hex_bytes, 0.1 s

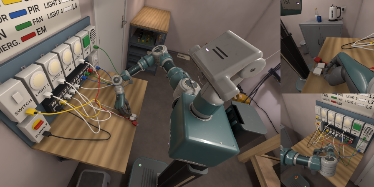R 33 712 519, 59 78 -19, -30 0 -95, 0, tips 16 41 121, 17 52 122, 6 43 72, -10 41 64, -21 39 58. Base. Camera 738, 11 71 70, 99 -15 0

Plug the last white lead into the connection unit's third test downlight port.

7ED7FA81A800800800F1F800800800800800800800800800800800800800800800800800800
